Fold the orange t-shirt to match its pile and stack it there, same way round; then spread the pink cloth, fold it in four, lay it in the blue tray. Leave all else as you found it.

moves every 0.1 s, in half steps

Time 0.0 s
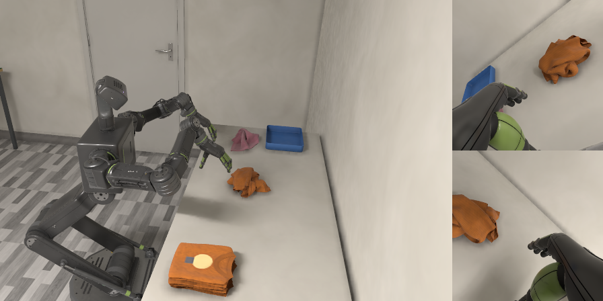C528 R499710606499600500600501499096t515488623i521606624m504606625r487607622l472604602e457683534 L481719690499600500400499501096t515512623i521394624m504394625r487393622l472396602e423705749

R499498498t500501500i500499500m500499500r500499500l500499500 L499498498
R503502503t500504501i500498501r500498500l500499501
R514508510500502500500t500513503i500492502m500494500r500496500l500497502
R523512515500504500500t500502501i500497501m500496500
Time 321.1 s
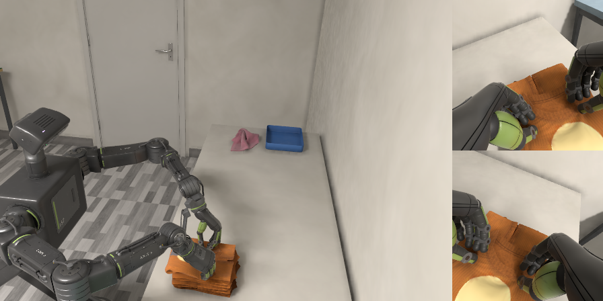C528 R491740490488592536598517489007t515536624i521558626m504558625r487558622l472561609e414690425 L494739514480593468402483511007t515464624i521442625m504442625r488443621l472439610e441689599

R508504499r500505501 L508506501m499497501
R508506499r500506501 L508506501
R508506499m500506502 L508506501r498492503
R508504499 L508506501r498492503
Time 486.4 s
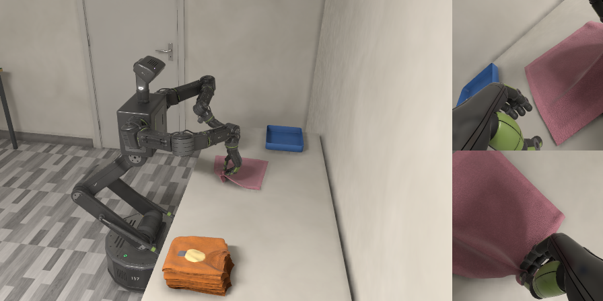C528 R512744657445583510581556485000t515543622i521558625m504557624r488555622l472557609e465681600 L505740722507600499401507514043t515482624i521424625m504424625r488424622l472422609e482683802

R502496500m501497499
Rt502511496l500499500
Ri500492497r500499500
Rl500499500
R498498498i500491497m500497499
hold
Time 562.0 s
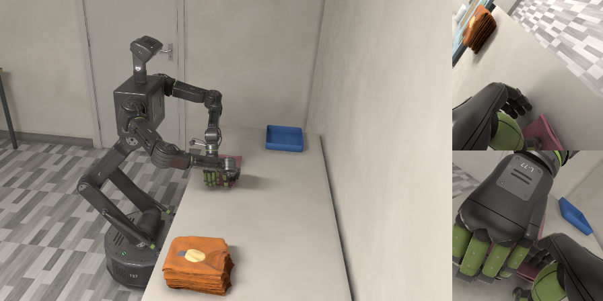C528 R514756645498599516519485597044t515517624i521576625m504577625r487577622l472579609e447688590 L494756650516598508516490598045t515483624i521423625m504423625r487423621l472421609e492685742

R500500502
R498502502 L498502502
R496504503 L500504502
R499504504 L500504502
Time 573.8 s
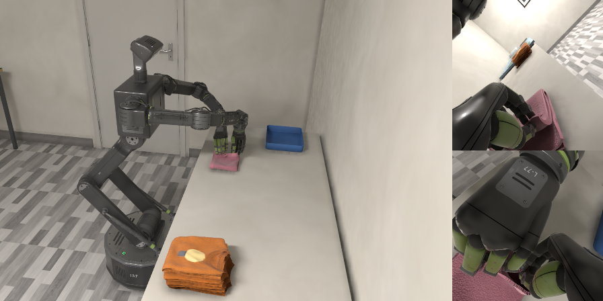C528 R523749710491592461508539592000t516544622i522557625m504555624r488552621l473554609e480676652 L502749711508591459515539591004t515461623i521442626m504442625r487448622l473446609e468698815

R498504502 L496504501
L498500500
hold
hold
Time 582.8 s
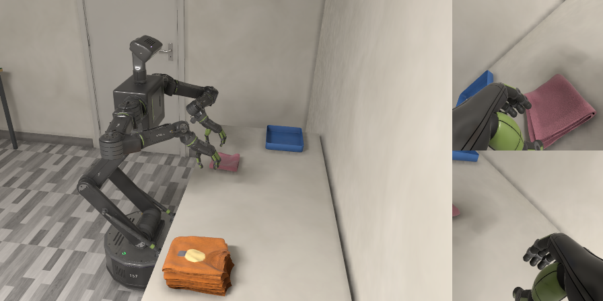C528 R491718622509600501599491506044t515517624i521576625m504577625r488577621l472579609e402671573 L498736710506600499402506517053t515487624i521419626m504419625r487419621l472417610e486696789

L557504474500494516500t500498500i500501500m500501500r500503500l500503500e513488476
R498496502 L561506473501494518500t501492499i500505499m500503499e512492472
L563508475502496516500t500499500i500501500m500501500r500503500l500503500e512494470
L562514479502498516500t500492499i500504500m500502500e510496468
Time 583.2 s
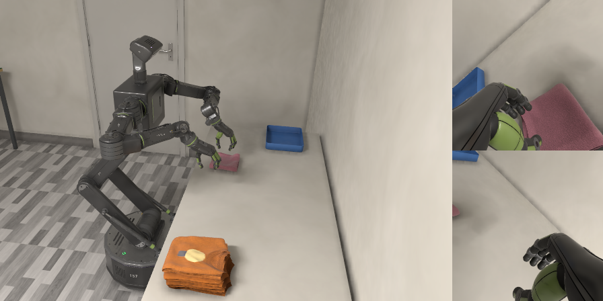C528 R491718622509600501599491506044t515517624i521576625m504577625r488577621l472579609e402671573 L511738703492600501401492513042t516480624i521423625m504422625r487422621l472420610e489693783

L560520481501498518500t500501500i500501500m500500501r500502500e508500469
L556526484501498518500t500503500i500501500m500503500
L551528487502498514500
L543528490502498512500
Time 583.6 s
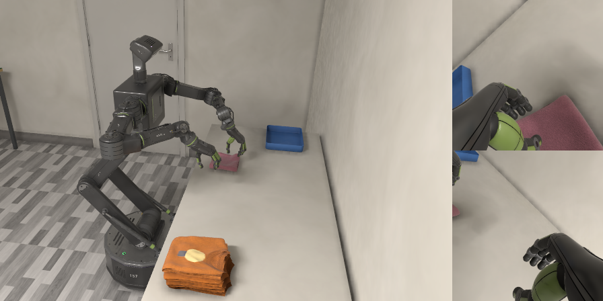C528 R491718622509600501599491506044t515517624i521576625m504577625r488577621l472579609e402671573 L524744699479598503403478511042t515481624i521424625m504424625r487424621l473421610e491694776

L531522494499498510500
L514510500
hold
hold
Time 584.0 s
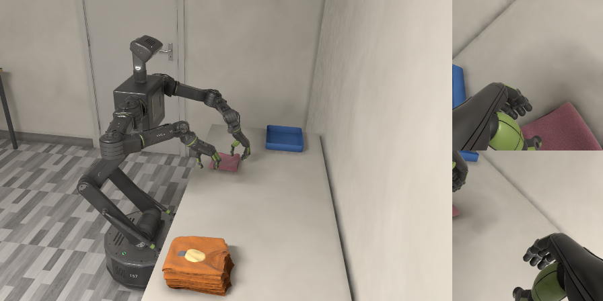C528 R491718622509600501599491506044t515517624i521576625m504577625r488577621l472579609e402671573 L528747698474596502404474510042t515482624i521424625m504424625r487424621l473421610e491695773

L496502503
L496508503
L498512502
L498514502502500498500
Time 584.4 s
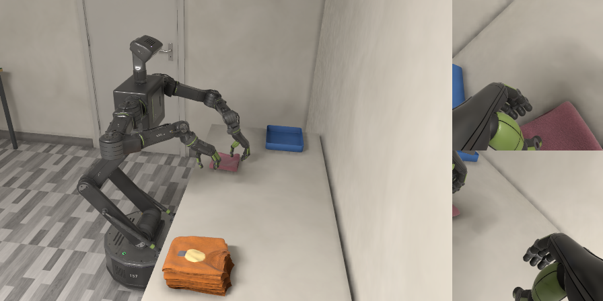C528 R491718622509600501599491506044t515517624i521576625m504577625r488577621l472579609e402671573 L528749698474597502404474510043t515482624i521424625m504424625r487424621l473421610e491696773

L496514503
L494516503
L497516505
L497514505
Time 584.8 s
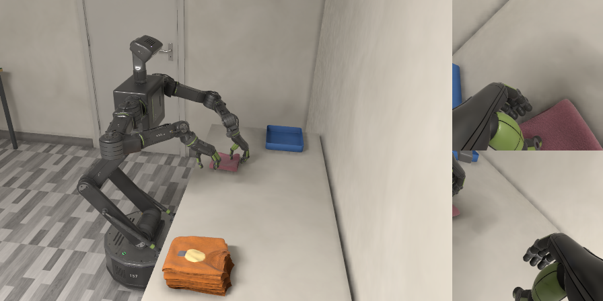C528 R491718622509600501599491506044t515517624i521576625m504577625r488577621l472579609e402671573 L527752699475597503404475510042t515482624i521424625m504424625r487424621l473421610e490698773

L496510503
L496510503
hold
hold
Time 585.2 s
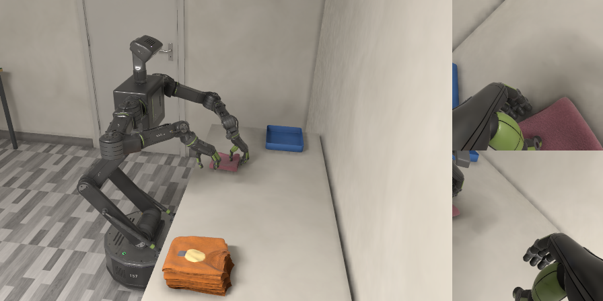C528 R491718622509600501599491506044t515517624i521576625m504577625r488577621l472579609e402671573 L527755699475597503404475510042t515482624i521424625m504424625r487424621l473421610e490699773

hold
L498500502
L498502502
L496504503
L496506503
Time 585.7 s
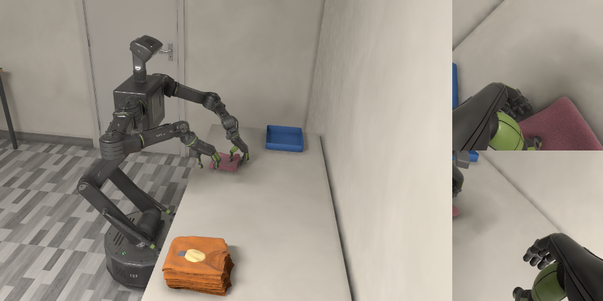C528 R491718622509600501599491506044t515517624i521576625m504577625r488577621l472579609e402671573 L527756699475597503404475510042t515482624i521424625m504424625r487424621l473421610e489699773

L496506503
L496506503
L496506501
Lt499500501
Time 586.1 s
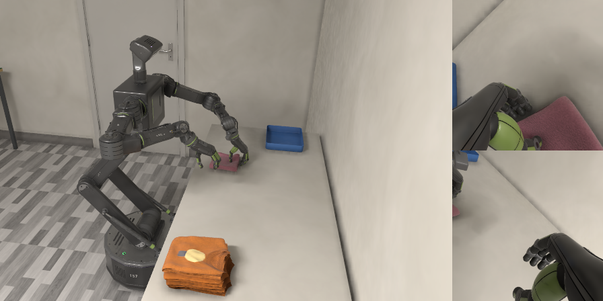C528 R491718622509600501599491506044t515517624i521576625m504577625r488577621l472579609e402671573 L527756699476597503404475510042t515482624i521425625m504424625r487424621l473421610e489700773

L496506503
hold
L494506503
hold
Lt500496499i500501500m500501500r500506500l500506500
Lt501491499i500503500m500502500
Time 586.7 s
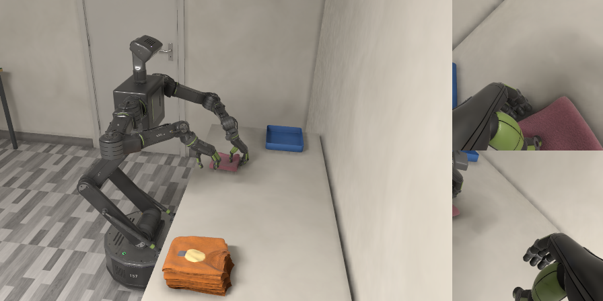C528 R491718622509600501599491506044t515517624i521576625m504577625r488577621l472579609e402671573 L527756699476597503404476510040t515480624i521425625m504425625r487427622l472425610e489700773

L492506503t501486497i500506499m500503499
Lt502480495i500510499m500505499r500502500l500502500
L494504503t502479494i500510498m500506499r500502500l500503500
L494504503i500509498m500506499r500503500l500503500
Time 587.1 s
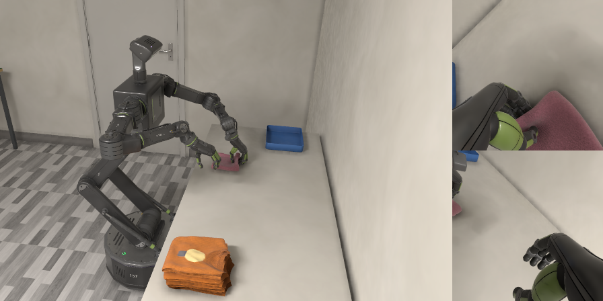C528 R491718622509600501599491506044t515517624i521576625m504577625r488577621l472579609e402671573 L525757699475597503404475510017t516464621i521434624m504430624r487430621l472429610e489700773

Lt501486496i500508498m500505499r500504500l500504500
L496504503t501492498i500506499m500504499r500504500l500504500
L496504503t501491498i500507499m500504500r500504500
L496504503l500503499
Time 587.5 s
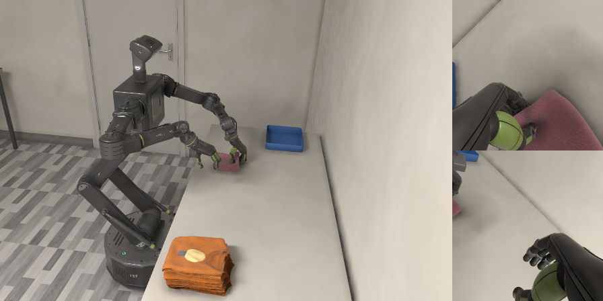C528 R491718622509600501599491506044t515517624i521576625m504577625r488577621l472579609e402671573 L525757699475597503404475510011t516461621i521436624m504434624r487435622l472433610e489700774

L494504503t501490497i500508498m500504499r500503500
Lm500504499r500503500l500503500
L494506503t501489496i499509498m500505499
L492506503
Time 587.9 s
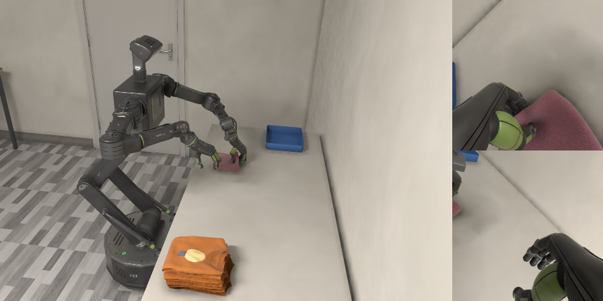C528 R491718622509600501599491506044t515517624i521576625m504577625r488577621l472579609e402671573 L525757699475597503404475510009t516460621i521436625m504436624r487437622l472436609e489700774

Lt501488496i499510498r500502500
L493506505i500510497m500505499l500501500
L493506505i500511497r500503500l500502500
L493506505t502487495m501506498
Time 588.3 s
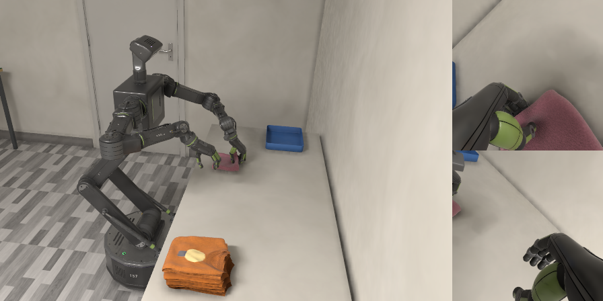C528 R491718622509600501599491506044t515517624i521576625m504577625r488577621l472579609e402671573 L524757699475597503404475510008t516460621i521437625m504437625r487439622l472438609e489700774

L492506503i500511497
L492506503l500501500
L492506503
L493506505r500502499
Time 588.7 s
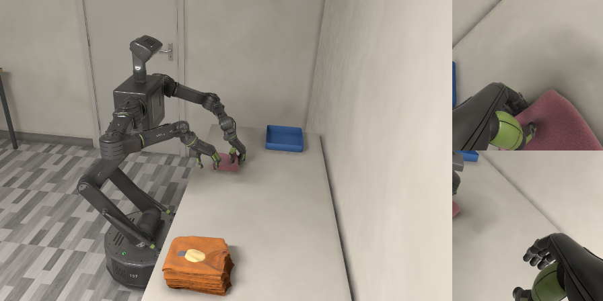C528 R491718622509600501599491506044t515517624i521576625m504577625r488577621l472579609e402671573 L524757699475597503404475510008t516460622i521437625m504437625r487440622l472439609e489701774

L493504505i499511496
L492506503t501486495
L492506503
hold
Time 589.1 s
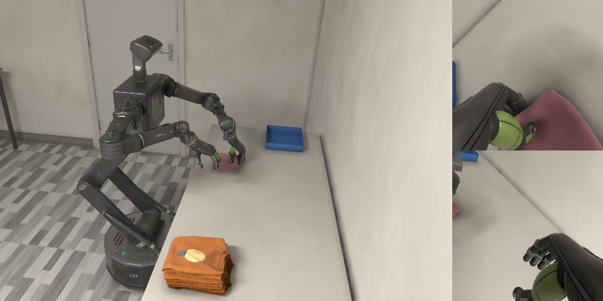C528 R491718622509600501599491506044t515517624i521576625m504577625r488577621l472579609e402671573 L523757699475597503404475510008t516459622i521437625m505437625r487440622l472439609e489701774

hold
Lm500506498l500501500
hold
hold
Li500512497
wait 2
L494500503t502485494i499512496m500506498r501502500
L492494503
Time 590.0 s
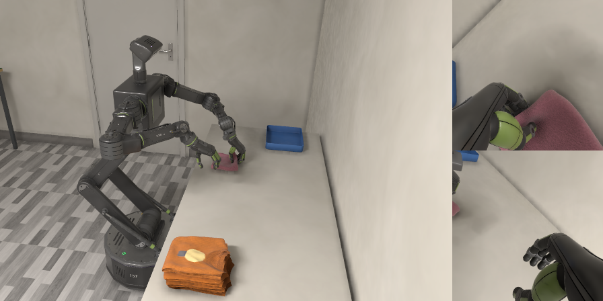C528 R491718622509600501599491506044t515517624i521576625m504577625r488577621l472579609e402671573 L523756699475597503404475510008t516460622i521437625m504437625r487441622l472440609e489701774

L492490503500500502500
L494484503m500506498r500502500l500501500
L495480505500500502500i500512496
L494478503501502504500
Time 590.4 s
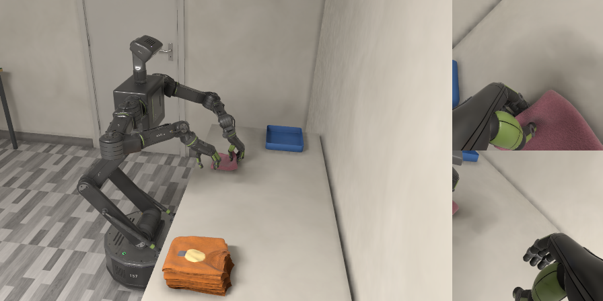C528 R491718622509600501599491506044t515517624i521576625m504577625r488577621l472579609e402671573 L522753700474596503404473510007t516460622i521438625m504438625r488442622l472441609e489699775

L494476501501502504500
L494476501501500504500
L494480503501500504500
L494482503499500504500
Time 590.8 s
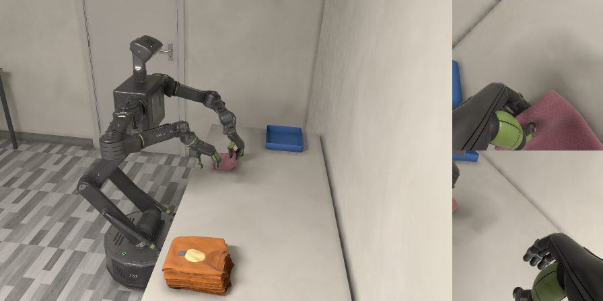C528 R491718622509600501599491506044t515517624i521576625m504577625r488577621l472579609e402671573 L521749699471596504405470511007t516460622i521438625m504438625r487442622l472441609e490698775

L492482503501500504500
L492484503501500504500
L496490503
hold
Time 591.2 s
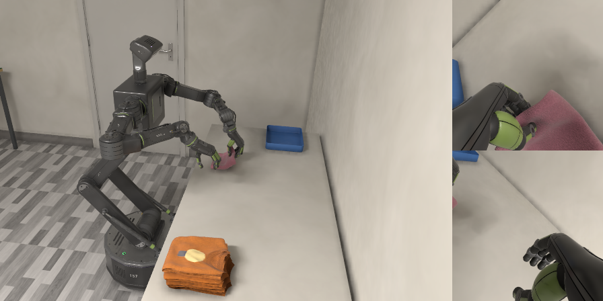C528 R491718622509600501599491506044t515517624i521576625m504577625r488577621l472579609e402671573 L520746700469595504406468510007t516460622i521438625m504438625r487442622l472441609e490696775

hold
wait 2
L492488503500498502500
L488478502
L486470502501498504500
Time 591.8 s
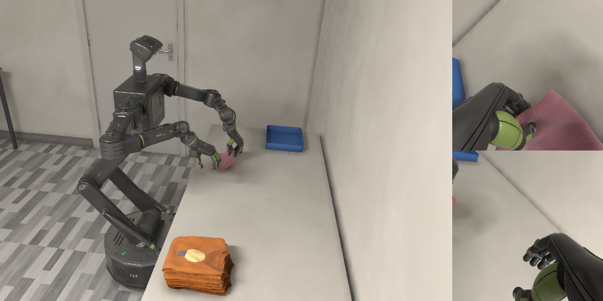C528 R491718622509600501599491506044t515517624i521576625m504577625r488577621l472579609e402671573 L519745700468595504406468510007t516460622i521438625m504438625r487442622l472441609e490696775

L484468504499498504500i499512496m500506498
L482464504499496504500
L485462506501496506500
L484460504501496506500t502483494
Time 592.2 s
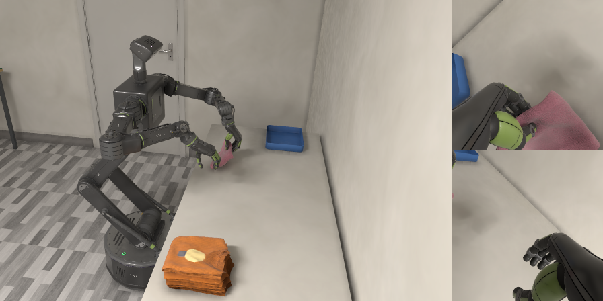C528 R491718622509600501599491506044t515517624i521576625m504577625r488577621l472579609e402671573 L515737700464593503407464507007t516461622i521439625m504438625r487442622l472441609e491693775

L486458504501494504500r500501499
L487456506501494504500t502483493l500501500e506476501
L487454508499494506500t502483493i499513496m501507498r500502500
L491456509499492504500
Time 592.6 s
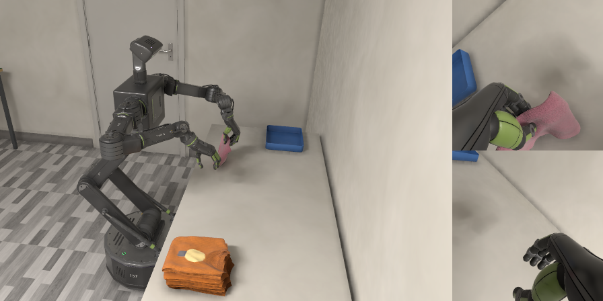C528 R491718622509600501599491506044t515517624i521576625m504577625r488577621l472579609e402671573 L513729701462592501408462504007t515460623i521438625m504438625r487443621l472442609e492689775

L495458509501492504500e506466501
L499460510500492502500t502482493m500507497l501501500e507454505
L504462514500490500500r500502499e504454512
L508464517500490500500e502458512
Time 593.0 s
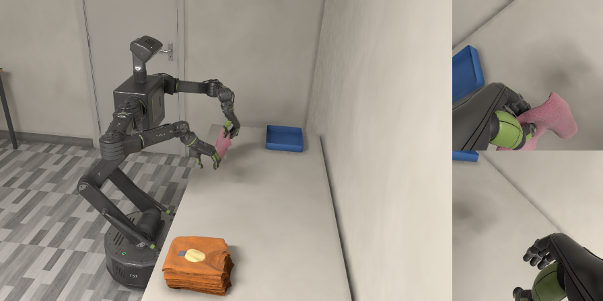C528 R491718622509600501599491506044t515517624i521576625m504577625r488577621l472579609e402671573 L512720702460592499408460498007t515461623i520439625m504439626r487444622l472443609e493680777

L511468519500492502500e501466508
L513474518500492502500
L512478516500492500500i500513495
L508484511t503481492
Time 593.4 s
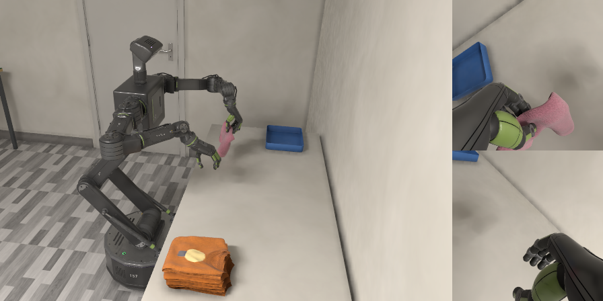C528 R491718622509600501599491506044t515517624i521576625m504577625r488577621l472579609e402672573 L516714706459591496409459491007t515461623i521439625m504439625r487444622l473443609e493675779

hold
Li499513496
hold
hold
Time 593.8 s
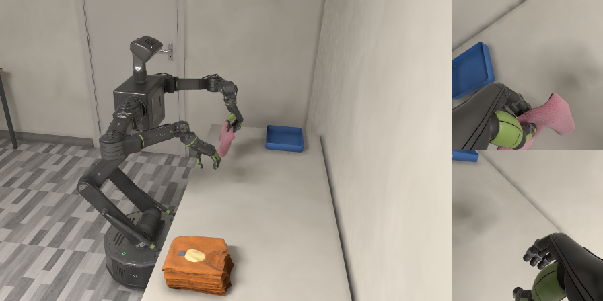C528 R491718622509600501599491506044t515517624i521576625m504577625r488577621l472579609e402672573 L516713707460591496409459490007t515461623i521439626m504439625r487444622l473443609e493675779

Lm500507497
Ll500501500
hold
hold
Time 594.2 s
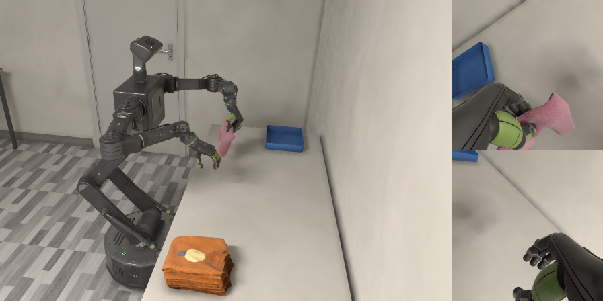C528 R491718622509600501599491506044t515517624i521576625m504577625r488577621l472579609e402672573 L516713707460591496409459490007t515461623i521439626m503439625r487444622l473444609e493675779

hold
hold
hold
hold
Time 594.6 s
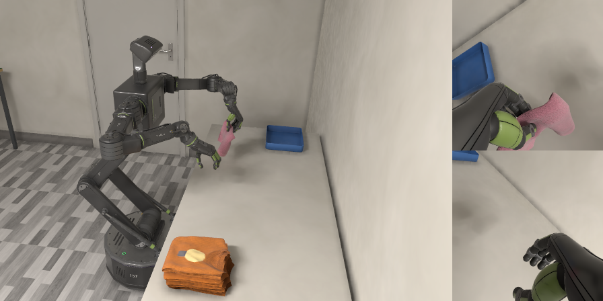C528 R491718622509600501599491506044t515517624i521576625m504577625r488577621l472579609e402672573 L516713707460591496409459490007t515461623i521439626m503439625r487444622l473444609e493675779

hold
hold
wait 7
B500501499
B500508493
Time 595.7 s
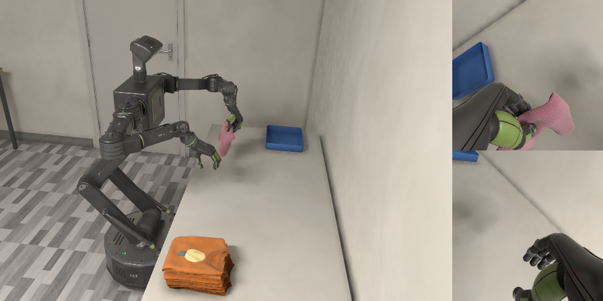C528 R491718622509600501599491505044t515517624i521576625m504577625r488577621l472579609e402672573 L516713706460591496409459491007t515461623i521439626m503439625r487444622l473444609e493675779

B501521482
B501536469
B502547458
Li500514495 B503555452
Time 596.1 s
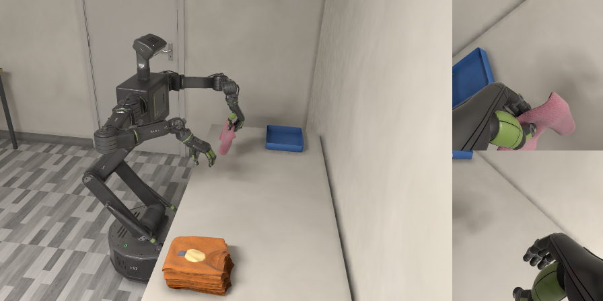C528 R485718630509600500599491495044t515517624i521576625m504577625r488577621l472579609e394671587 L518713711459591500409459500007t515461623i521439626m503439625r487444622l473444609e501675785

B503558449
R499500496500502500500 B503556451
B503549456
B502539464
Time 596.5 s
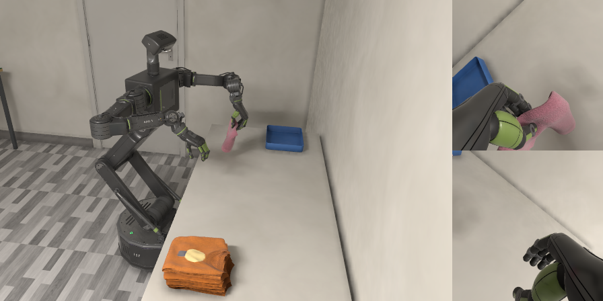C528 R478718642509600498598491480044t515517624i521576625m504577625r488577621l472579609e380672613 L523713717460591506410459513007t516461623i522439626m503439625r487445622l473444609e517675792

B501527475
B500512489
R496500495
hold
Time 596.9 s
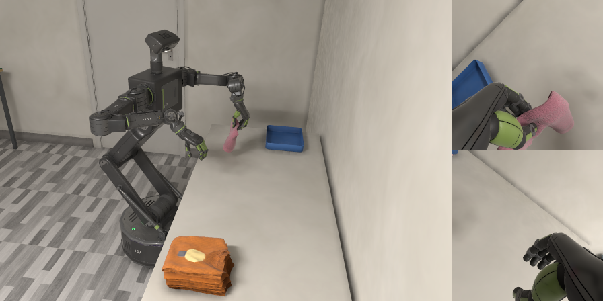C528 R477718644509600498597491477044t515517624i521576625m504577625r488577621l472579609e377672621 L524713718460591507410459516007t516461623i522439626m503439625r487445622l473444609e522675793

hold
hold
hold
hold
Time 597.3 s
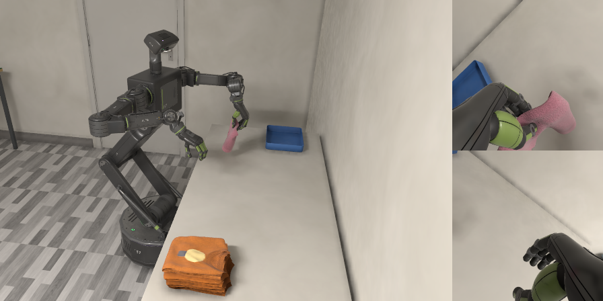C528 R477718643509600498597491477044t515517624i521576625m504577625r488577621l472579609e377672621 L524713718460591507410459516007t516461623i522439626m503439625r487445622l473444609e522675794

hold
hold
hold
hold
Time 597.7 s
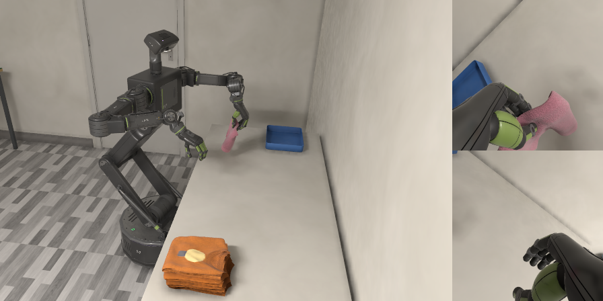C528 R477718643509600498597491477044t515517624i521576625m504577625r488577621l472579609e377672621 L524713717460591507410459516007t516461623i522439626m503439625r487445622l473444609e522675793

hold
hold
hold
hold
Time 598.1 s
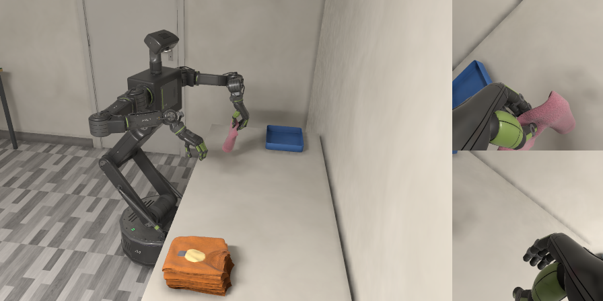C528 R477718643509600498597491477044t515517624i521576625m504577625r488577621l472579609e377672621 L524713717460591507410459516007t516461623i522439626m503439625r487445622l473444609e522675794

L514496516
L530494528
L539492537
L543492542499498498500
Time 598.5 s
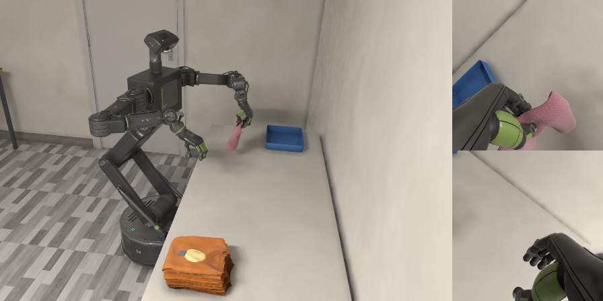C528 R477718643509600498597491477044t515517624i521576625m504577625r488577621l472579609e377672621 L530712723460591507410459516007t516461623i522439626m503439625r487445622l473444609e522675798

L546492543
L548492544
L552494547499500498500
L555494550500498496500
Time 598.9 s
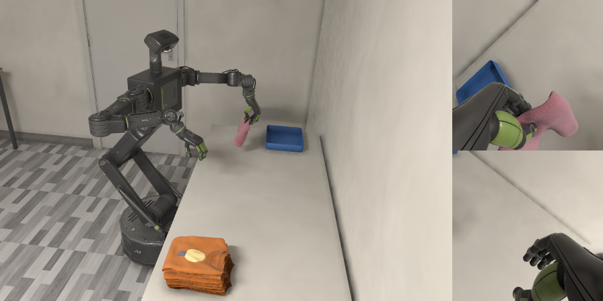C528 R477718643509600498597491477044t515517624i521576625m504577625r488577621l472579609e377672621 L540711732461592506409460515007t516461623i522439626m503439625r487445622l473444609e522674806

L556494552
L558494551
L559496553499498498500e495494528
L559498555e496490526
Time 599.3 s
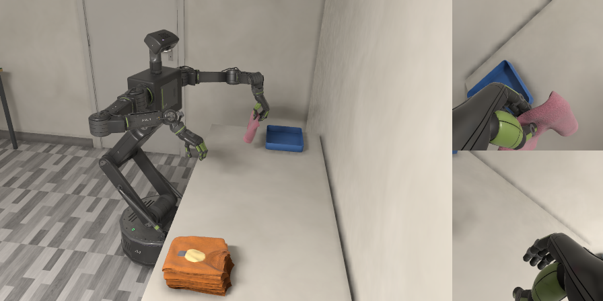C528 R477718643509600498597491477044t515517624i521576625m504577625r488577621l472579609e377671621 L555711744462592506409462514007t516461623i522439626m503439625r487445622l473444609e521674813

L559498554
L561498554499500498500
L560498552
L558500551
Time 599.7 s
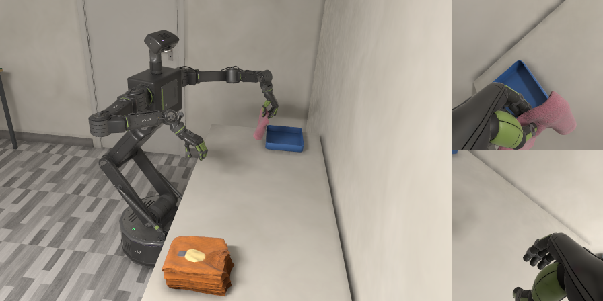C528 R477718643509600498597491477044t515517624i521576625m504577625r488577621l472579609e377672621 L569711755463593505408462514007t516461623i522439626m503439625r487445622l473444609e520673817

L557502549
L556504547
L554504546
L550504543
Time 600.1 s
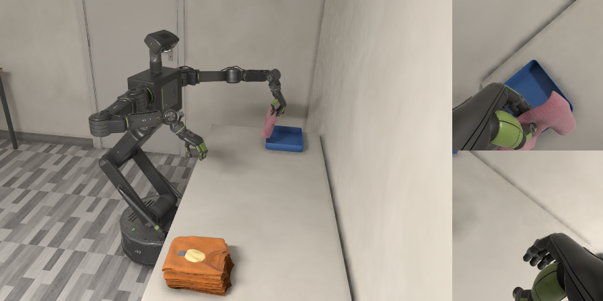C528 R477718643509600498597491477044t515517624i521576625m504577625r488577621l472579609e377672621 L581712765463593505408462514007t516461623i522439626m503439625r487445622l473444609e520673816

L547506541
L543506538
L539506533
L533504529
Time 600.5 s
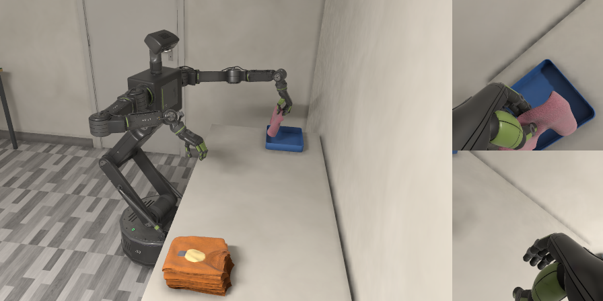C528 R477718643509600498597491477044t515517624i521576625m504577625r488577621l472579609e377672621 L591714773463593505408462514007t516461623i522439626m503439625r487445622l473444609e521672812

L519502518
hold
hold
hold
